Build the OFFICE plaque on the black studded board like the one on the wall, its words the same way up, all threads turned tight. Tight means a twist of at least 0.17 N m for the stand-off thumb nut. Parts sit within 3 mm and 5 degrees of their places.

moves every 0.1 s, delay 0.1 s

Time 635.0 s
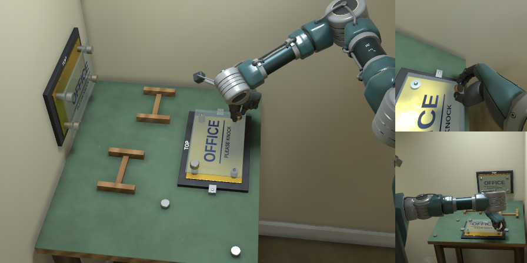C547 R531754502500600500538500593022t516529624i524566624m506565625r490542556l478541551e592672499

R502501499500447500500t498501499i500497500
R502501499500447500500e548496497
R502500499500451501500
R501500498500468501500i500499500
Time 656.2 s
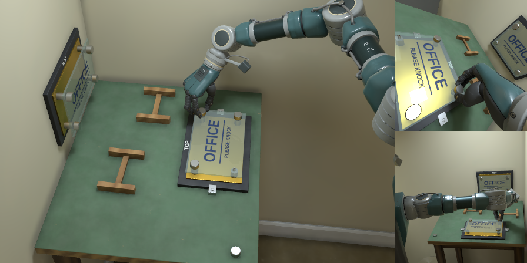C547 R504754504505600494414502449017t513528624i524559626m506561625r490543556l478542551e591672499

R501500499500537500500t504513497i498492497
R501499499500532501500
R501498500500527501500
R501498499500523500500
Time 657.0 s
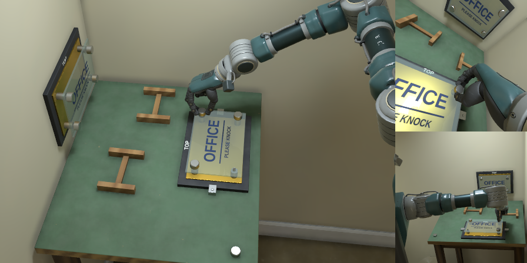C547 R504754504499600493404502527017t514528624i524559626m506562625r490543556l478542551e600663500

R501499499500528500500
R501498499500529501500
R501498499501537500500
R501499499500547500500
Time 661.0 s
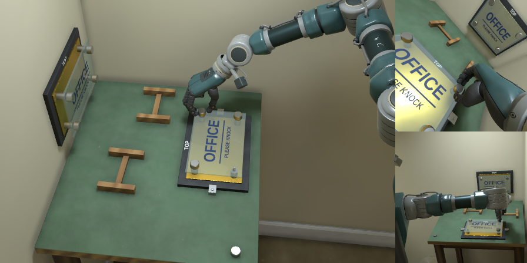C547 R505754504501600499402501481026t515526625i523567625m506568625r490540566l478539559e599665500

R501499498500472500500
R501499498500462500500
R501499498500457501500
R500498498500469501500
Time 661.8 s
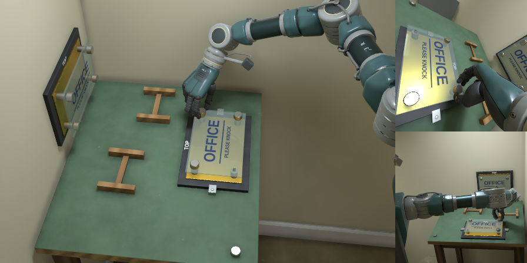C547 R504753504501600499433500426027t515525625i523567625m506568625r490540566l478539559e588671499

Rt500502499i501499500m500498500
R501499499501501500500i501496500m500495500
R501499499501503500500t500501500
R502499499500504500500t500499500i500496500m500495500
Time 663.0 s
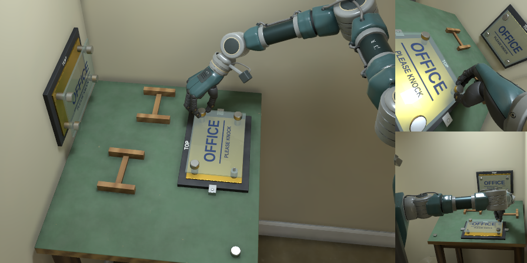C547 R504754504501600499406501467018t515528624i524560626m507562626r490540565l479539559e597669500

R501498500501524500500t501515496r500500497
R501498499500523500500t501513496m499490496r500500497l501500498
R501497500500523500500t501514496m500489495l501501498e498490499
R501497499500523500500r500500497l500500498e500497500
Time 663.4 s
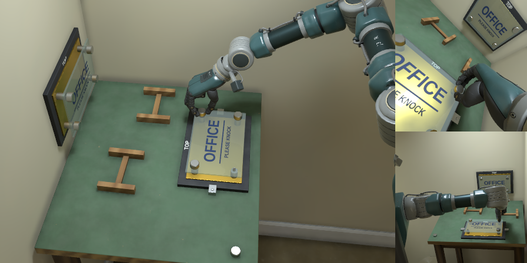C547 R504754504501600499400501500017t515528624i523560625m506561626r490540561l479540555e599663500

R502498499500524500500t500513497m500490496l500500498
R502497499500525501500t500514496m499490495r500501497l500500498
R502498499501526501500l500501498
R502498499501526500500m499489495
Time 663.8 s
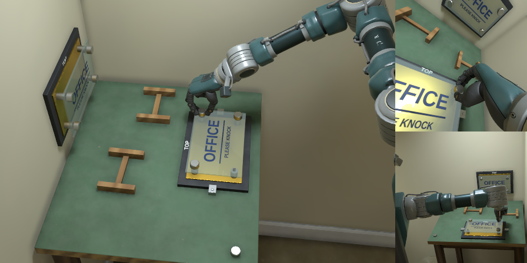C547 R504754504501600499405501532017t515529624i523560625m507561626r490540558l479540553e600663500

R502498500500532500500t501514496r499501499l500501499
R502498500500543500500
R502498499500553500500
R502498499500559499500r500502499l500501499
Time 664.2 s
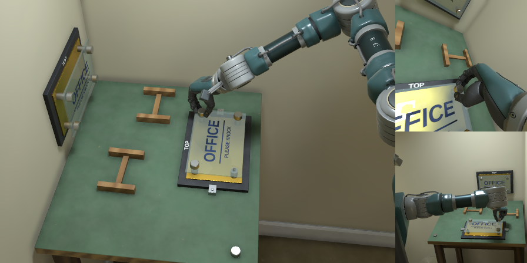C547 R504754504500600499433500574017t515529624i523560626m506561626r490541557l478541552e596665500

R502498499500562499500
R502498499500563499500
R502498498500563499500
R503498498500563499500e452511483
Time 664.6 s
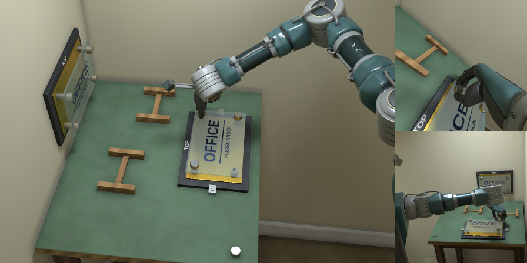C547 R504754505500600499513501599017t515529624i523560625m506561626r490543556l478542551e579671497

R503498497500563499500
R502498497500563500500
R502498497500555500500
R501498497500533500500e480504488
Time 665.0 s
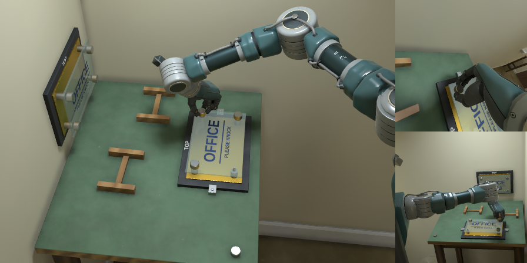C547 R505754505500600500585500553017t516529624i523560625m506561626r490543556l478542551e562675490

R501498497
Rt499514495i499492497
hold
Rt499510497i499495498m500493497
R501498497499497500500t500502500i499499500m500498500
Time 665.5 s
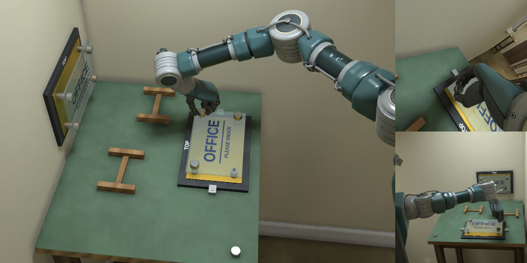C547 R505754505500600501593499536017t516528624i524560625m506561626r490543556l478542551e558676488

R501498498499489500500t500499500i499501500m500501500
R501498498500470500500t500499500i500501500m500501500
R501498498500453501500t499498500i500501499m500502499
R501498499500444501500t500497500i500501499m500502499
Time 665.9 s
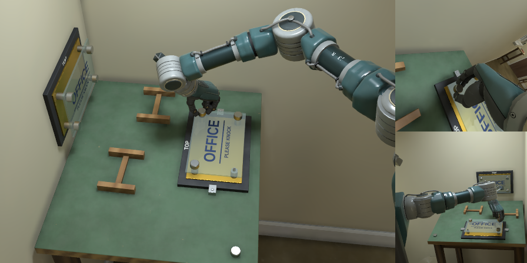C547 R505754504501600501581499559021t516527624i524564626m507563626r490543556l478542551e560675489

R500499500500443501500t500498500i499501499m500503499
R500500500500443500500t500501500
R500500499500443500500t500501500m500501500
R501499499500444500500m500501500
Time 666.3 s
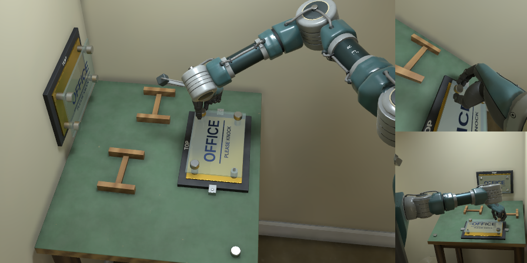C547 R504754504500600500514500599025t516526624i523565625m507566625r490543556l478542551e574672495

R501499499500444501500i500502500m500502500r500499502l500499501e545490511
R501499499500444501500
R502499499500446501500t499500500r500497503l501497503e538492505
R502498499500451501500i501501500r500499505l501498505
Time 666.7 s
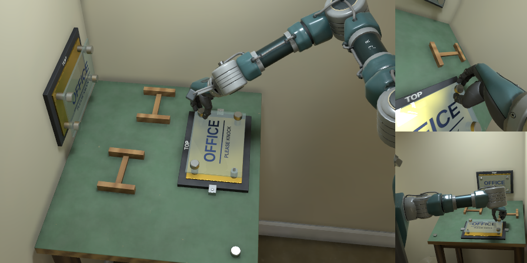C547 R504754504501600500439501579026t516526624i523567625m507567625r490542558l478541552e591668499

R501499499499457500500l501499504
R501499500499463500500r500500503
R499498501500470501500r500500502l500500502
R500499500500475501500r500500502l501499502
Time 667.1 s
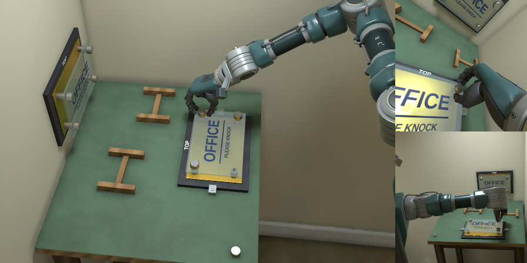C547 R505754504502600499405502533027t515526624i524567625m507568625r490541562l479539556e599664500

R501499499500477500500r500500502l500500502
R501499500500478500500r500500502l500500502
R501499499501477501500
R501499498500476501500r500499501
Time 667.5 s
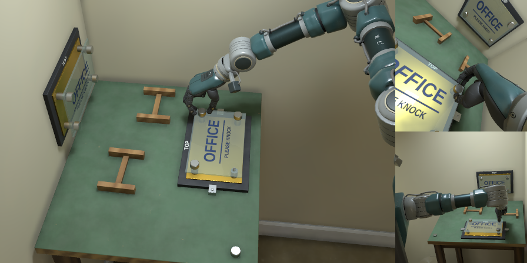C547 R505754504501600500400501501027t515526624i524567625m507568625r490541565l478539559e599662499

R501499498500474500500
R500499498500473500500
R500499497500471500500
R501499498500463500500
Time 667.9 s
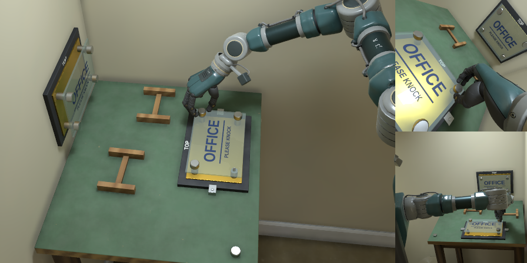C547 R504754504501600500406501466027t515526624i524567625m507568625r490540566l478539559e598667500

R501499498500456500500
R500498498500467501500
R500498498500485501500
hold
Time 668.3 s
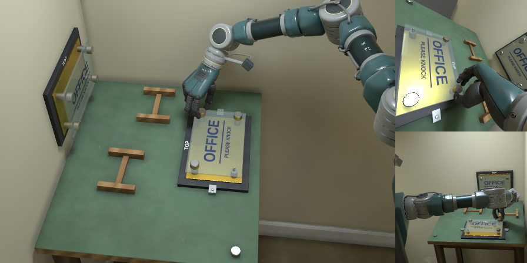C547 R504754504501600500433500426027t515526624i524567625m507568625r490540566l478539559e588670499

hold
hold
hold
R501500499
hold
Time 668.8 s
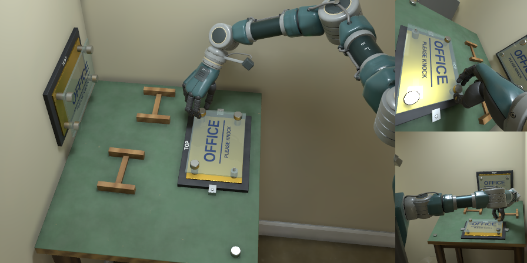C547 R504754504500600500433500426027t515526624i524567625m507568625r490540566l478539559e588670499

hold
hold
R502500499500502499500t500504500i500496500m500495500
R502500498500503499500
R501500498500504500500i500496500m500495500
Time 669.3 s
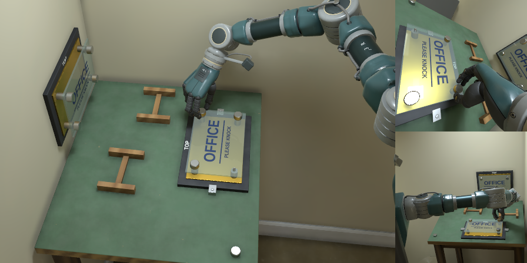C547 R505754504501600500432501427023t515527624i524566625m507565625r490540566l478539559e588670499

R501499498500504500500t500498500i500496500m500495500
R501499499500503500500i500496500m500495500
R501499499500506500500i500496500m500500499
R502500499500520500500t500503500i499499500m500498499
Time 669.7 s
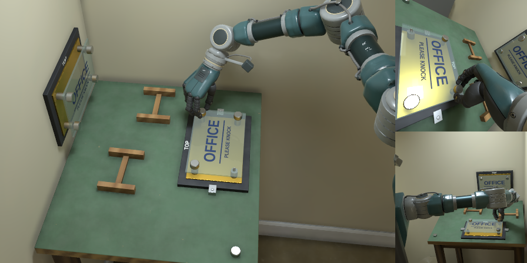C547 R504754504501600500428501430021t515525624i524561625m507561626r490540566l478539559e589670499

R503500500501535500500t501510498i499498499m499495498r500501499l501500499
R503499500501540500500t501511498i499497499r500500497l501500497
R502498499500533501500t501510497i499495498m499493497
R501498499500526501500t501510497i499493497m500491496r500500497
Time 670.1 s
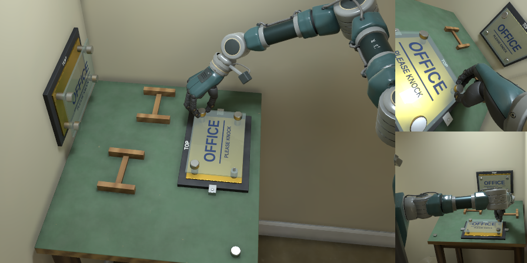C547 R505755504502600500405501468018t515529624i524562626m506562626r490540564l479539557e597668500

R500498499500522500500t502512497i499492497r500500497l501501497
R501497499500521500500t502514497m500490496
R501497499500521500500t502514496i498492498r500500497
R501497498500521500500r500501497l500500498
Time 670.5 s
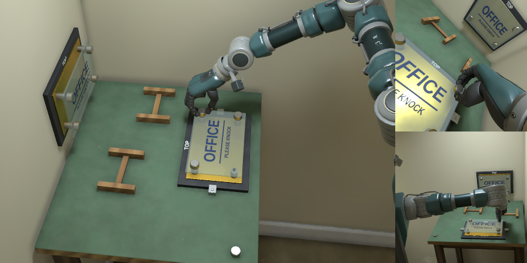C547 R505755504501600499400501499017t515529624i524561625m507561625r490540560l479540554e598662499

R501497498500522500500l500500498e500499500
R501498498500523501500e504507501
R501498498500524501500r499501498l500501499e505514502
R501498499500524500500
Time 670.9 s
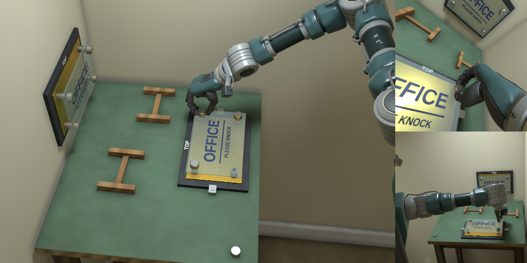C547 R505755504501600499404501529017t515529624i523561625m507561626r491541558l479540552e598661499

R501498499500524500500e499513501
R501498499501533500500r500501499l500501499
R501498499500545500500
R501498499500555500500
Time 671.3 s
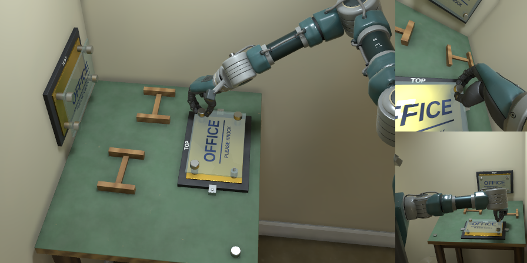C547 R504754504501600500424501565017t515529624i523561625m507561626r490542556l478541551e598666500

R501498498500560500500
R501498498500562500500
R501498498500563499500
R502499498500563499500
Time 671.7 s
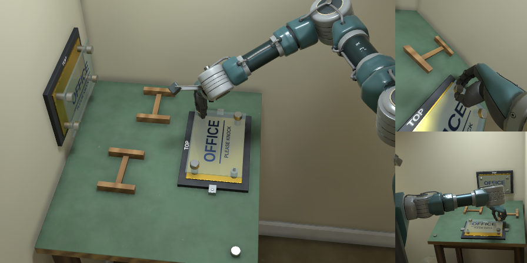C547 R504754505499600499497501600017t514529624i523561625m507561626r490542556l478542551e583670498

R502499498500563499500e452508482
R502498498500563500500
R501498498500563500500
R501498498499550500500
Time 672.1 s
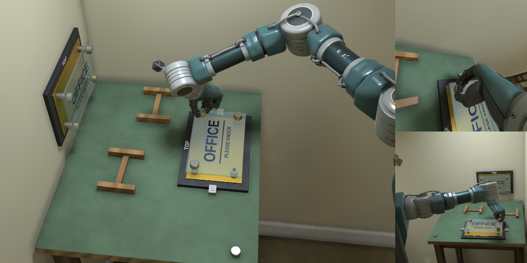C547 R505754505500600501575500566017t514529624i523561625m507560626r490542556l478542551e564673492

R501498498499527500500
hold
hold
hold
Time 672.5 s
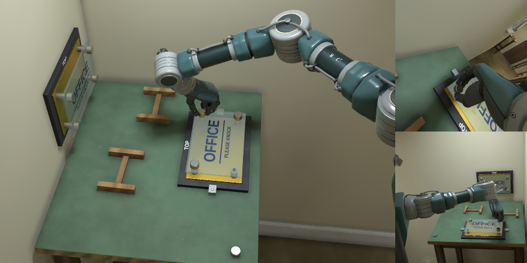C547 R505754505500600501593500536017t515529624i523561625m507560626r490542556l478542551e558676488

hold
R501498499500498500500t501507499i500496499m500495498
R501498499500492500500t500499500i500499500m500499500
R501498499500474500500i500501500m500501500
R501499499500456500500t500499500i499502500m500502500
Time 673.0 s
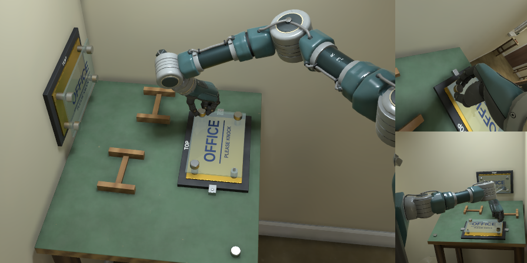C547 R505754505500600500590500544019t515528624i524562626m507561626r490542556l478542551e558675488

R501499499500446500500t500498499i499502499m500502499
R501499500500444500500t500497500i500502500m500502500
R501499500500444500500t500498500i500501500m500502500
R501499499500444500500t500501500m500501500
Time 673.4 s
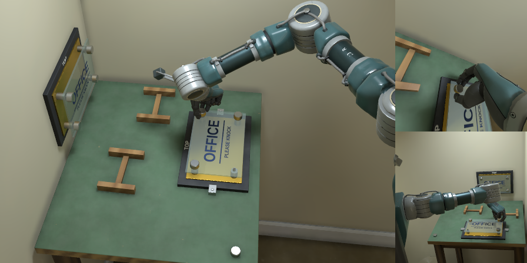C547 R504754505500600500536500593025t515525624i523565626m507564626r490542556l478542551e569673494

R501499499500444501500i500501499m500502499r500499501l500499501
R501499499500444501500t500501500m500503499r500498503
R502499499500444501500i500501500r500498503l500499501
R502499499500445500500m500501500r500499505l501499505
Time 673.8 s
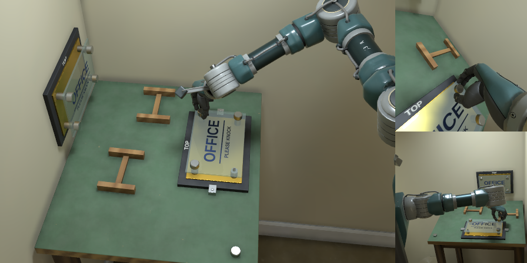C547 R504754504501600500459501591025t515526624i523566625m507567625r490540558l478541552e586669499

R502499500500451501500l500500504
R501499500499457501500t500500501r500499503l500499503e523499502
R501500500499462500500r500500502l500500502
R500499500500468501500r500500502
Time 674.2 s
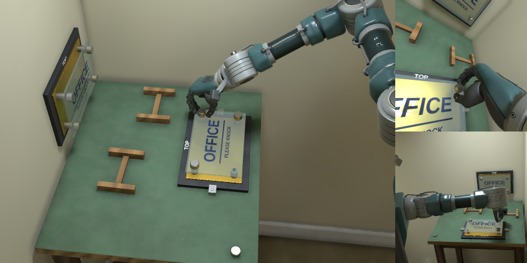C547 R505754504501600499411501546026t515526624i523567625m507567625r490539562l478540556e598665500

R500499501501474501500r500500502l501500502
R500498500500477501500r500500502
R500498500500477500500
R501499499500476500500r500501501l500500501
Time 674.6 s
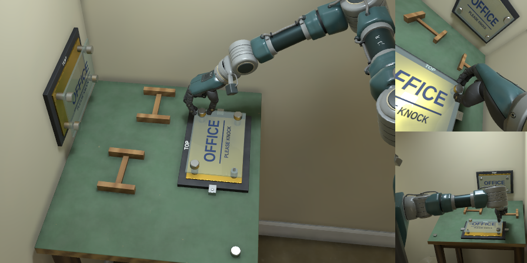C547 R505754504501600499401501510026t515526625i523567625m507567625r490539565l479540558e600663500

R501500498500475500500r500501501
R501500497500474500500
R501499497500473500500l500499501
R500498498500470500500
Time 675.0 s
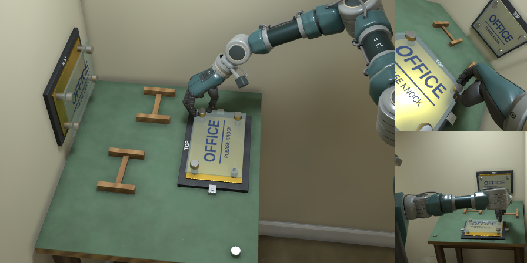C547 R505754504501600500403501475026t515526625i523567625m507567625r490540566l479540559e599666500

R501499498500462500500
R501499498500456500500
R500498498500467501500
hold
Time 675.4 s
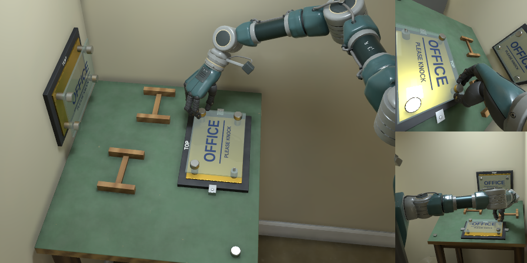C547 R505754504501600500429501430026t515526625i523567625m507567625r490540566l478539560e591670499

hold
hold
hold
R501500499500501500500t500504500i500498500m500498500
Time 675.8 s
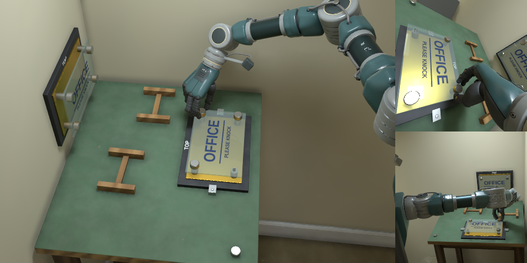C547 R504754504501600500433500426026t515526625i523567625m507567625r490540566l478539560e588670499

R501500498500503500500t500506500i500495500m500495500
R502500498500504500500t500506500
R502499498500504500500t500501499i500495500m500495500
R501499498500503500500i500499500m500495500
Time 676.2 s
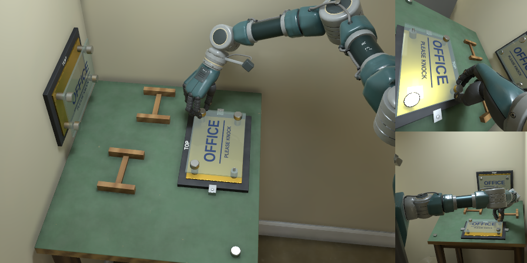C547 R505754504501600500430500429020t514528625i523563626m507563625r490540566l478539560e588670499

R501500498500506500500t501509498i500496499m500497499l501500499
R502500499500519500500t502517496i499494498m499496498r500500497l501500498
R502500500500534499500t503523493i499492497m499494496l501500497
R502499499501540500500t504521494r500500497
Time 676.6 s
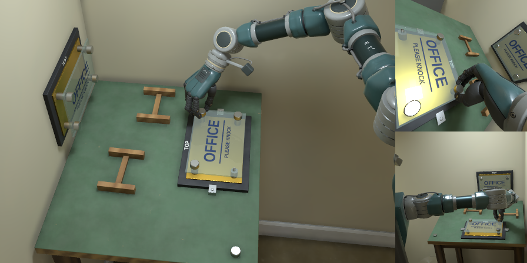C547 R505755504501600499418501443018t513529624i524562626m506562625r490540564l479539558e592670499

R501498499501534501500i499491497m500492496r500500497l501500497
R500497499500526501500t504518495m500492497r500500497
R500497499500522500500i498490497r500500497l501500498
R500497499500522500500r500500497l500500498
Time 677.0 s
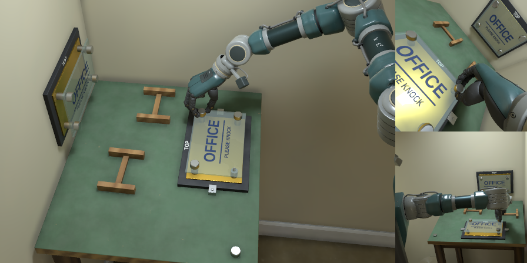C547 R505755504501600500401501484017t514531624i525562625m506562625r490540561l480539555e599666500

R500497498500522500500
R500498498500522500500r500501497l500501498
R500498498500523500500e500501500
R500498498500524501500e504510501
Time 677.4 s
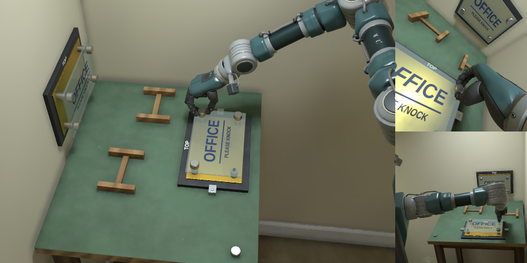C547 R505755504502600499401502514017t513531624i524562625m506562625r491541558l479539553e598660499

R500498499500524501500t505518494r499501499l500501499e505516502
R501498499500524500500
R500498499500526500500e497512501
R501499499500536500500r500501499l500501499
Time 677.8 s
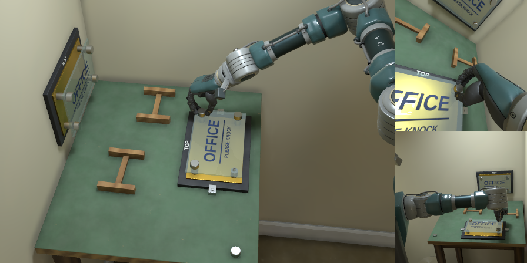C547 R505755504501600499411501546017t514531624i524562625m506562625r490541557l479541552e600665500

R501498499500547500500
R500498499500556499500
R500498499501561499500
R501498499501563499500
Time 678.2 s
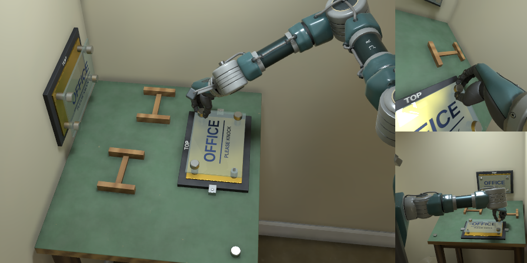C547 R504754504500600499459501591017t514530624i524562625m506562625r490542556l478542551e592669499

R501499499500563499500
R501499500500563499500
R502498499500564499500e451506481
R502498499500564499500
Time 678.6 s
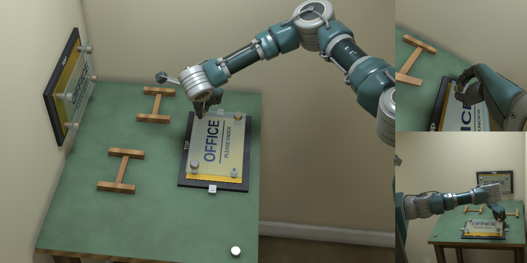C547 R504754505499600500544500590017t514530624i524562625m506562625r490542556l478542551e572672495

R502498499500563499500
R502498498499546499500
R502498498499522500500
hold
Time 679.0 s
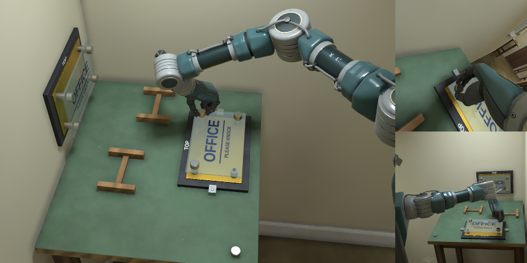C547 R504754505500600501593499538017t514531624i524562625m506562625r490542556l478542551e557675488

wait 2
R502498499
hold
R503497499
Rt505518494r500501500
